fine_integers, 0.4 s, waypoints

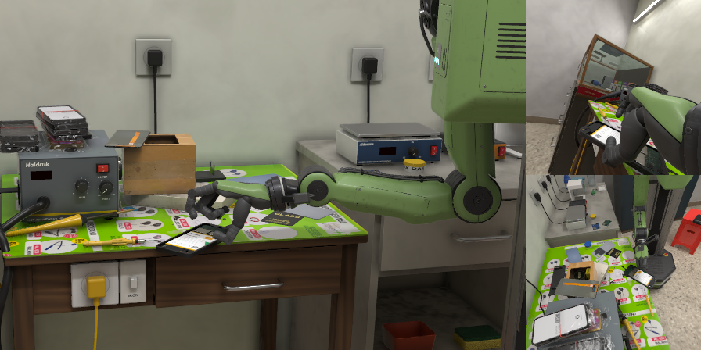R 504 -136 32, 63 19 -75, 77 -25 59, 24, tips 16 19 107, 16 75 108, 6 43 72, -10 40 64. Camera 461 1363 527, -4 -97 -25, -100 3 3
50429,-13642,3238,20864,17256,9393,2449,1582,1948,10720,1648,7459,10781,630,4335,7226,-972,3999,6413

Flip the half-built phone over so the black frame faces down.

50423,-13574,1698,20878,17282,9410,2762,1588,1674,10784,1585,7685,10879,653,4350,7328,-976,3999,6617
